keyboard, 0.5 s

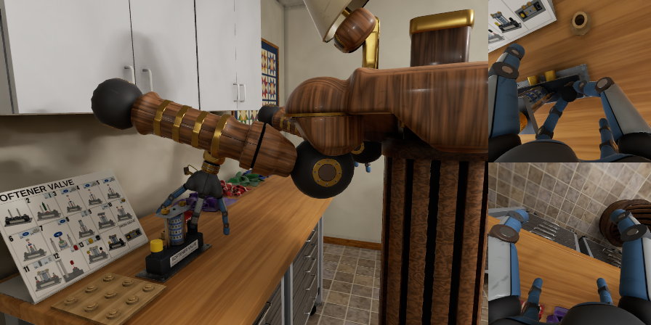R 492 278 1562, 0 100 0, -70 0 -72, 195, tips 0 -110 179, 109 0 179, 0 109 179, -109 0 179. L -182 362 1055, -34 94 -2, -6 0 100, 26, tips 0 24 179, 116 0 177, -4 -22 177, -118 0 176. Base. Camera 1411, 0 15 99, 100 3 0

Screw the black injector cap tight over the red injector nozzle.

L> a1 z3 thumb 1 23 13 middle -10 -29 16 ring 1 0 0
